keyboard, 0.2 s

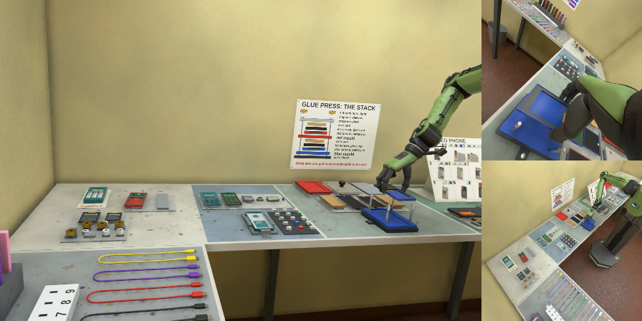R 566 355 1219, -2 100 3, -98 -1 -22, 66, tips 15 6 124, 24 87 125, 6 87 125, -10 43 56. Base. Camera 478, 2 23 97, 100 -7 0

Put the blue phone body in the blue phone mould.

> f20 x15
